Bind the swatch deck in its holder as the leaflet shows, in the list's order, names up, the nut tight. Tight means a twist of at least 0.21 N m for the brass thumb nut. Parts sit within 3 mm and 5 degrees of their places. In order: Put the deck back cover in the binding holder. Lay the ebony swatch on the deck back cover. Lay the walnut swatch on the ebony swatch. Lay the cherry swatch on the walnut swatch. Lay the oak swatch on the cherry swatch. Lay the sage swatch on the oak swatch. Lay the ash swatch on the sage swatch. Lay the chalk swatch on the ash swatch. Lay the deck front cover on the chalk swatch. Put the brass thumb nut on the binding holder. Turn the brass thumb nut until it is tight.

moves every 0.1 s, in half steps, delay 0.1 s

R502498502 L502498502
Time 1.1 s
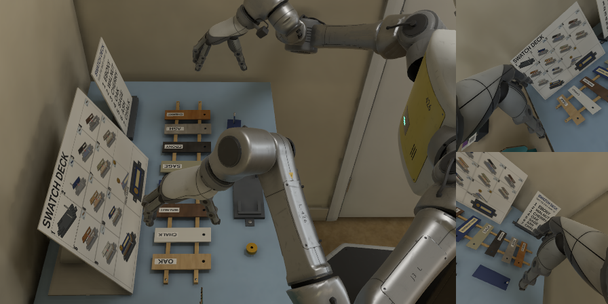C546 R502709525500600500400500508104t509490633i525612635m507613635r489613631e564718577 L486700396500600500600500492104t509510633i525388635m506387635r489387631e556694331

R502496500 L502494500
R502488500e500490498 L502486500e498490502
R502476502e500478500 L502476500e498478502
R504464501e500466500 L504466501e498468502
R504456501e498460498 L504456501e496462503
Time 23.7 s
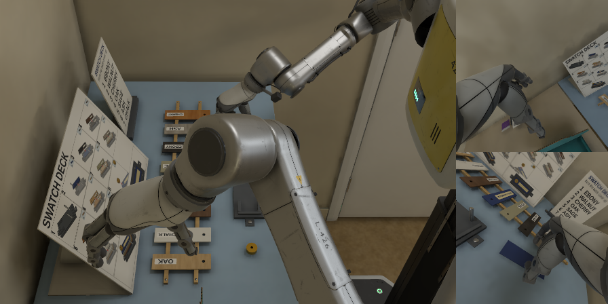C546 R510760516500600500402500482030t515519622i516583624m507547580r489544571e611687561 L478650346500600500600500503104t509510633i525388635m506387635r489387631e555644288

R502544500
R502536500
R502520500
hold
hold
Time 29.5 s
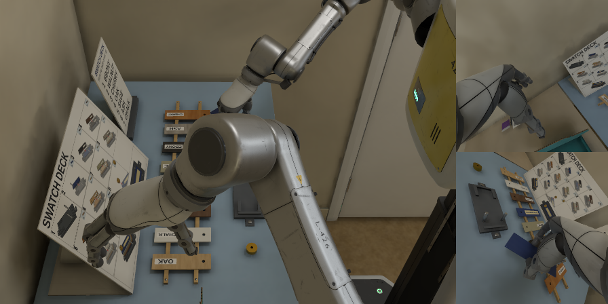C546 R512748508495599512429505430020t516526622i517576624m507548570r489545562e595665572 L478650346500600500600500503104t509510633i525388635m506387635r489387631e555644288

R508496476508464499500
R510496476506464499500
R510496476506464501500
R508496476506464501500
R508498476508464499500
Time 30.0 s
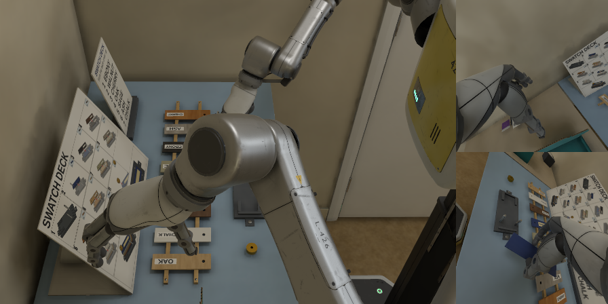C546 R514748502490598517456511411020t516526622i517576624m507548570r489545562e585659572 L478650346500600500600500503104t509510633i525388635m506387635r489387631e555644288

R508498476508464499500
R510498476508464501500
R510496476508464501500
R510496476508464499500
R510496476508464499500
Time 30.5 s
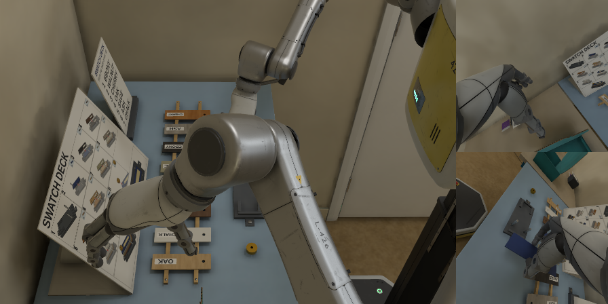C546 R515747496483596520487519403020t516526622i517576624m507548570r489545562e575656570 L478650346500600500600500503104t509510633i525388635m506387635r489387631e555644288

R510498478508464499500
R508498478506464499500
R508498476506464499500
R508496476508464501500
R510496476508464501500
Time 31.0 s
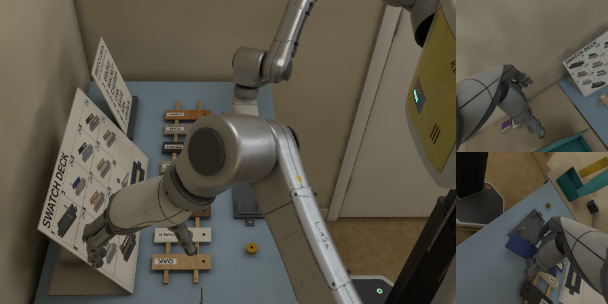C546 R517747490477595520520525405020t516526622i517576624m507548570r489545562e566654566 L478650346500600500600500503104t509510633i525388635m506387635r489387631e555644288

R510498476508464501500
R510498478508464499500
R510498478508464499500
R508496478508464501500
R508498478508464501500
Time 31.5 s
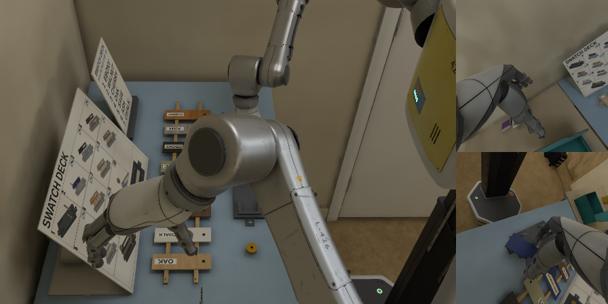C546 R518747484470594518550532420020t516526622i517576624m507548570r489545562e557654561 L478650346500600500600500503104t509510633i525388635m506387635r489387631e555644288

R508498478508464501500e458494471
R508498478508464501500e460496470
R508496478508464499500
R510498478508466499500
R508498478508464501500
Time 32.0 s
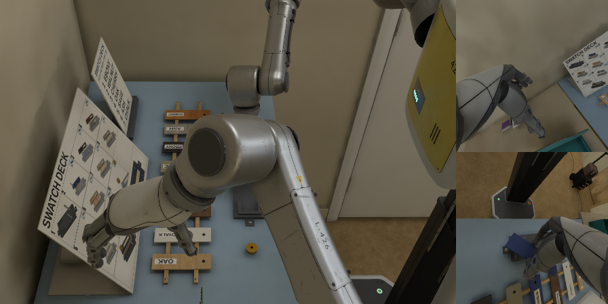C546 R520747478464592514574537443020t516526622i517576624m507548570r489545562e548654554 L478650346500600500600500503104t509510633i525388635m506387635r489387631e555644288

R508498478508464501500
R508498478508464501500
R510500478508464501500
R509500480508464501500
R509502480508466501500
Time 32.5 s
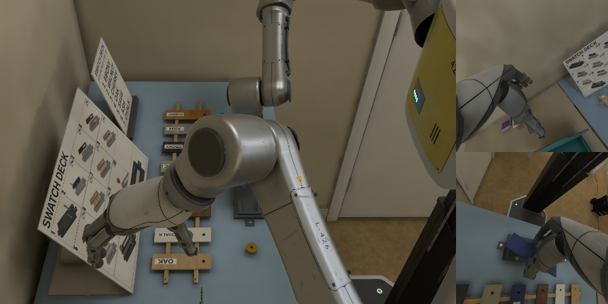C546 R521747472460591508588540474020t516526622i517576624m507548570r489545562e540655546 L478650346500600500600500503104t509510633i525388635m506387635r489387631e555644288

R509504480508466501500
R507510485508468499500
R504516489506474499500
R503510493504486499500
hold
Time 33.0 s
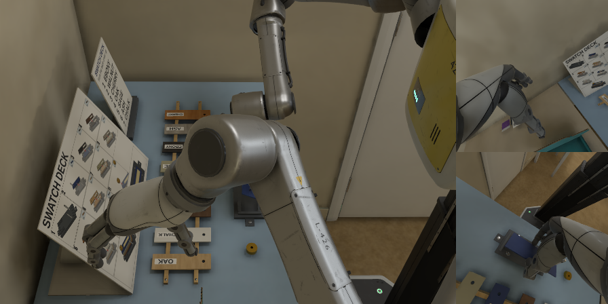C546 R522750467459591502591541502020t516526622i517576624m507548570r489545562e534657538 L478650346500600500600500503104t509510633i525388635m506387635r489387631e555644288

R502498502
hold
hold
R501508504
R501516506500498498500
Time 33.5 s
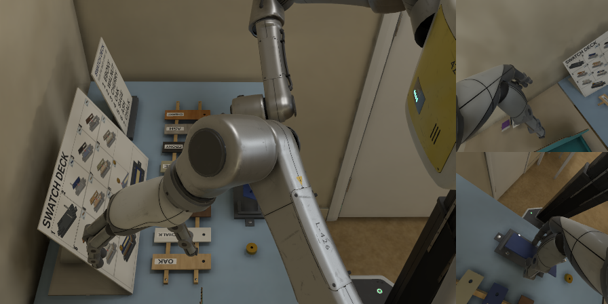C546 R522751467459591503591541502020t516526622i517576624m507548570r489545562e534657538 L478650346500600500600500503104t509510633i525388635m506387635r489387631e555644288

R501522504
R500524502
R502528502500500498500
R502530502499500494500
R500528502500502486500
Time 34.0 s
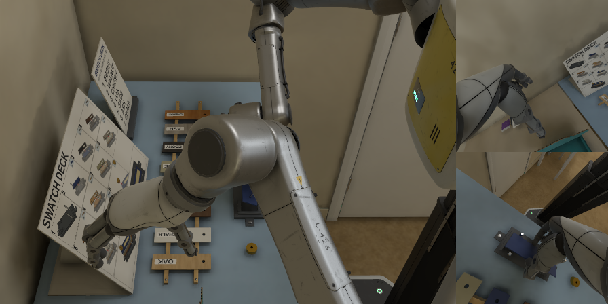C546 R522758468462593502593538503020t516526622i517576624m507548570r489545562e534661536 L478650346500600500600500503104t509510633i525388635m506387635r489387631e555644288

R498524500502502477500
R496518501502500475500
R496514499500500478500
R498508500501500484500
R502504500500498488500
